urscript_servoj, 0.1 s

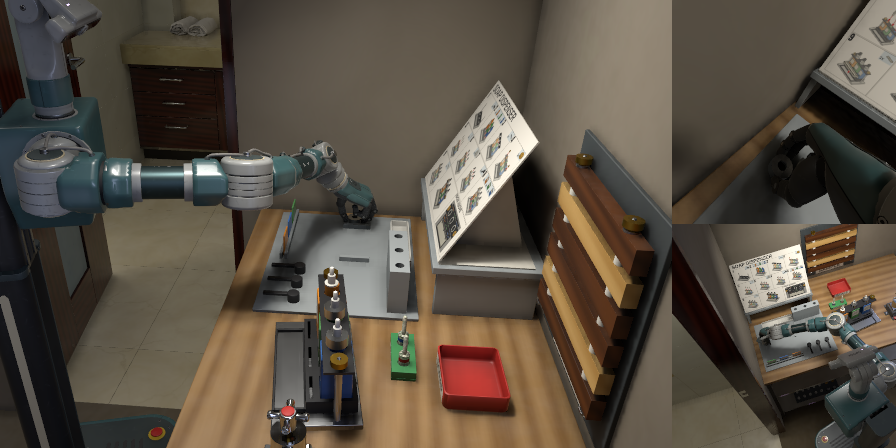R joints 87 3 -103 62 61 -51 78, 687 152 25, 0 22 -97, 100 0 0, 28, tips 16 28 123, 24 71 125, 6 70 125, -10 41 63, -21 39 56. Torso joints 655. Base. Camera 357 -1204 750, 18 86 -47, 98 -19 2
servoj([1.5248, 0.0484, -1.8036, 1.0744, 1.0702, -0.8879, 1.3602])
rq_move(182)
set_thumb([0.016, 0.028, 0.123])
set_index([0.024, 0.071, 0.125])
set_middle([0.006, 0.070, 0.125])
set_ring([-0.010, 0.041, 0.063])
set_little([-0.021, 0.039, 0.056])
set_torso([0.655])
set_base([0.000, 0.000, 0.0000])

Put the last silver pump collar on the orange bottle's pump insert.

servoj([1.5390, 0.0563, -1.7943, 1.0917, 1.0769, -0.9034, 1.3586])
rq_move(222)
set_thumb([0.017, 0.048, 0.116])
set_index([0.022, 0.057, 0.122])
set_middle([0.005, 0.058, 0.121])
set_ring([-0.010, 0.041, 0.061])
set_little([-0.020, 0.039, 0.055])
set_base([0.000, 0.000, 0.0001])
